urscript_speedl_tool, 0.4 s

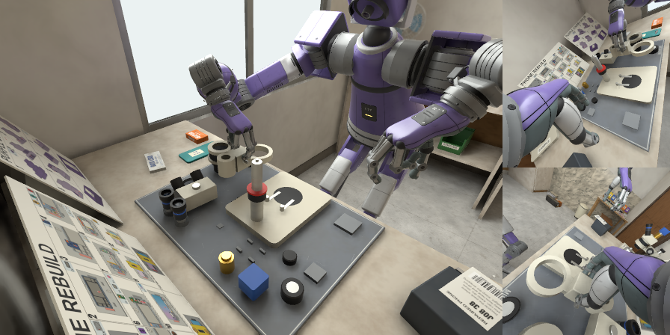R -35 384 663, -1 100 0, 70 1 -72, 38, tips 15 21 124, 24 74 125, 6 74 125, -10 42 56. L 265 297 425, -1 100 -1, 100 1 8, 59, tips 15 -10 124, 24 -84 125, 6 -84 125, -10 -40 66. Base. Camera 514, -1 55 83, 100 1 0

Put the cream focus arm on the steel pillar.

speedl(in_tool([-0.010, 0.058, -0.164, 0.00, 0.00, 0.00]), a=5) # right
rq_move(194) # right
set_thumb([0.000, 0.000, 0.000]) # right
set_index([0.000, 0.000, 0.000]) # right
set_middle([0.000, 0.000, 0.000]) # right
set_ring([0.000, 0.000, 0.000]) # right
speedl(in_tool([0.000, 0.000, 0.000, 0.00, 0.00, 0.00]), a=5) # left
rq_move(98) # left
set_thumb([0.000, 0.000, 0.000]) # left
set_index([0.000, 0.000, 0.000]) # left
set_middle([0.000, 0.000, 0.000]) # left
set_ring([0.000, 0.000, 0.000]) # left
set_base([0.000, 0.000, 0.000])
